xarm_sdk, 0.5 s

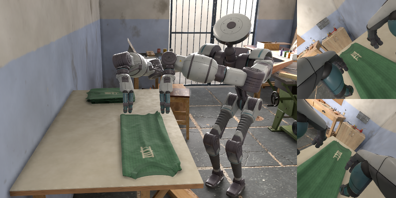R 1031 -150 163, 0 -1 -100, 68 73 0, 56, tips 22 20 153, 30 96 154, 6 96 154. L 907 -8 159, -1 0 -100, -80 -61 0, 55, tips 22 -20 153, 29 -96 155, 6 -96 154. Base. Camera 2031 812 658, -73 -60 -31, -64 77 1
right.set_servo_cartesian([1030.8, -150.2, 162.5, -179.7, 0.3, 136.9])
right.set_gripper_position(399)
right.move_thumb(21.8, 19.7, 153.1)
right.move_index(29.8, 95.9, 154.4)
right.move_middle(5.7, 96.0, 154.3)
left.set_servo_cartesian([906.8, -7.5, 159.2, 179.8, 0.2, -52.7])
left.set_gripper_position(394)
left.move_thumb(21.6, -20.3, 153.3)
left.move_index(29.5, -95.9, 154.9)
left.move_middle(5.6, -95.8, 154.5)
base.move(0.0, 0.0, 0.0)

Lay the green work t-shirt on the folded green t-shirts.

right.set_servo_cartesian([1030.7, -151.0, 162.6, -180.0, 0.3, 136.9])
right.set_gripper_position(401)
right.move_thumb(21.6, 19.6, 153.2)
right.move_index(29.9, 96.1, 154.4)
right.move_middle(5.8, 95.6, 154.6)
left.set_servo_cartesian([906.8, -8.5, 159.4, 180.0, 0.4, -52.7])
left.move_thumb(21.5, -20.4, 153.3)
left.move_index(29.8, -96.5, 154.6)
left.move_middle(5.7, -95.9, 154.8)
base.move(0.0, 0.0, 3.3)
